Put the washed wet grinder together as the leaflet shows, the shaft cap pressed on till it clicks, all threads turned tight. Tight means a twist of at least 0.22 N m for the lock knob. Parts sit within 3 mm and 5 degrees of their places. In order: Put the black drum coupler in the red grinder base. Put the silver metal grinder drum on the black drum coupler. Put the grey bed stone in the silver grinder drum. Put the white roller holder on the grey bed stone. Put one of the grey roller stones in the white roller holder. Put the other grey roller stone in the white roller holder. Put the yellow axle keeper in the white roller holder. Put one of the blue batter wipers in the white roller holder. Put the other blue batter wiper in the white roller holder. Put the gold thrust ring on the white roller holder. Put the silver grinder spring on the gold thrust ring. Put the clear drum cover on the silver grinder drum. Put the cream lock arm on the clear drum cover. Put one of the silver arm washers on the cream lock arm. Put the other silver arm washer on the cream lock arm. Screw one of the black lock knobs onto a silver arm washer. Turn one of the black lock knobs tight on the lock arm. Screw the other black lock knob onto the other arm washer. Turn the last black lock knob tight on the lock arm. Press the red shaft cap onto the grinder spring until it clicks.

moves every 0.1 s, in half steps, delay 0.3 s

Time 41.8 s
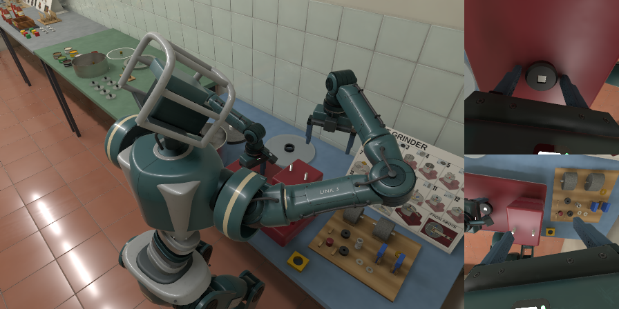C540 R569655435500600500589500454110e580623364 L514721470499600500418499443072e455642508

L485430513500498500500e471454508
L465436533500496500500
L444454554500496500500
L430466567500494502500
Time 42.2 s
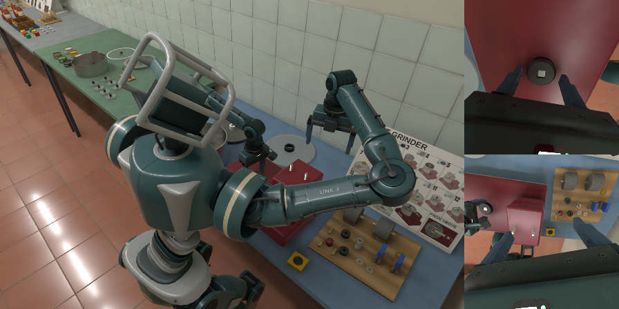C540 R569655435500600500589500454110e580623364 L513715470499600500418499443063e453639509

L426470570500494502500
L424470570500494500500e398486520
L424470570500496500500e397486512
L426470570500496502500
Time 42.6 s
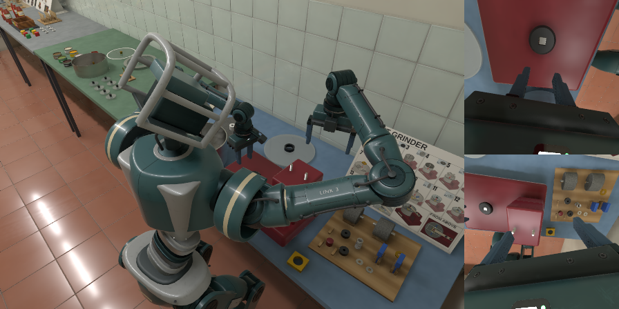C540 R569655435500600500589500454110e580623364 L503704480500600499420499440042e438632514

L426470570500494502500
L426470570500494502500
L426470570500494500500
L426470568502494500500e415504483
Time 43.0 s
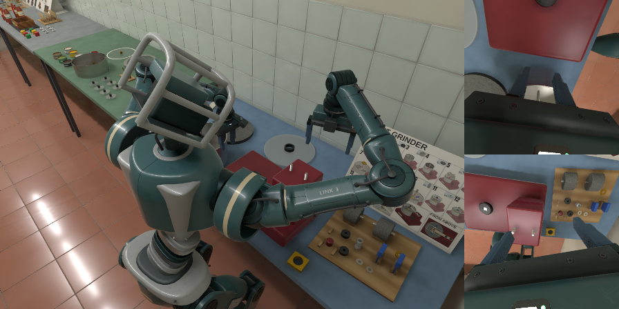C540 R569655435500600500589500454110e580623364 L486697495500600499422499437042e416630517

L428472568502494502500e423500480
L433476563500496502500
L441484555500496502500
L465504533
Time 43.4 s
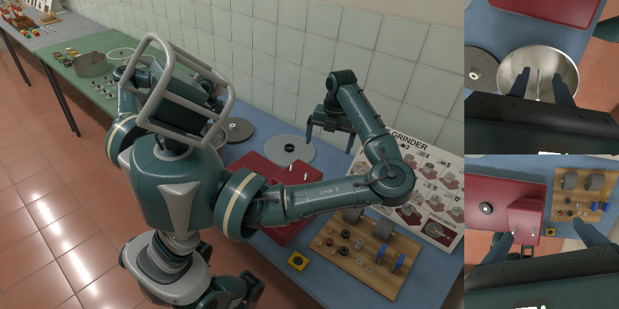C540 R569655435500600500589500454110e580623364 L470691509500600499425499434042e396632514

L489522511
L500520500
L502508500
hold
